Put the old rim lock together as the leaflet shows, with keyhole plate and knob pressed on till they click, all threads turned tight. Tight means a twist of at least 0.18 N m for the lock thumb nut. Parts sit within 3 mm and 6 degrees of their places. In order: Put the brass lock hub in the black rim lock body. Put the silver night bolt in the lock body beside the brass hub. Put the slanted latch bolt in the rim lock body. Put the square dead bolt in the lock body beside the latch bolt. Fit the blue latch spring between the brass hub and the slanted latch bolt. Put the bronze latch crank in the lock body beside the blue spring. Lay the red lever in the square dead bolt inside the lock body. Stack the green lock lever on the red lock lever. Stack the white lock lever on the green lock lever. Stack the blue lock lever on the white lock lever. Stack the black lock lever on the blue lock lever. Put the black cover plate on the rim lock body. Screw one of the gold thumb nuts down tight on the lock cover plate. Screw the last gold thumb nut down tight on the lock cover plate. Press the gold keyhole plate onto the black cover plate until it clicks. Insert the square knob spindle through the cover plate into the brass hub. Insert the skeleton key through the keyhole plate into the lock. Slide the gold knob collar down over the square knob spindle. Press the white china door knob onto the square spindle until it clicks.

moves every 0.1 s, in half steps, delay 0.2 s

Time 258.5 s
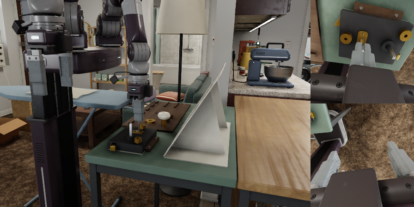C514 R441527388501600500479500402094e431415430 L487567455500600500470500405003e471452490

L498510499
L500510500
L500510500
L499510502
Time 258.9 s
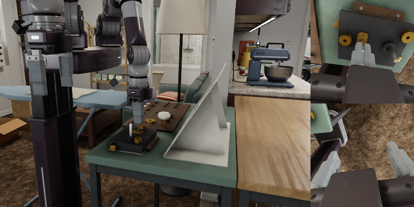C514 R441527388501600500479500402094e432415430 L487569455500600500470500405003e472454490

L499510502
L499510502
hold
hold
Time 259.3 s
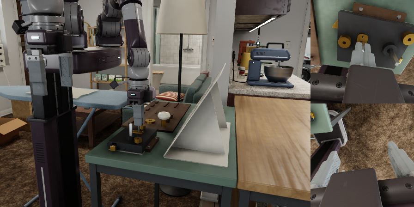C514 R441527388501600500479500402094e432415430 L487571455500600500470500405003e472456489

hold
L499500502501500498540
L499500502501500498540
L499502502500500500540
L499502504500500500515
